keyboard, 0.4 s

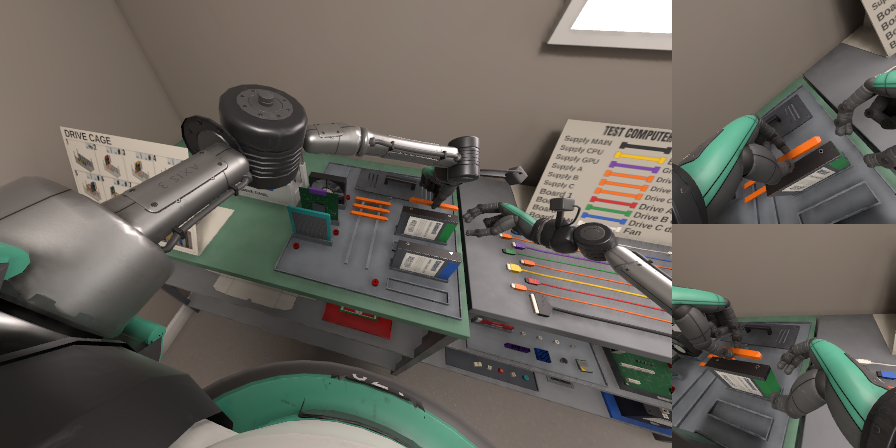R 354 462 379, -72 67 19, 27 1 96, 36, tips 15 21 124, 24 72 125, 6 72 125, -10 40 66, -22 39 59. L 262 426 430, 0 100 0, -28 0 -96, 0, tips 15 -36 124, 16 -59 125, 6 -45 63, -10 -42 56, -22 -42 51. Base. Head 17 49. Camera 564, -1 77 64, 100 1 0

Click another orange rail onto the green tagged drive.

L> a3 f9 s7 q2 x1
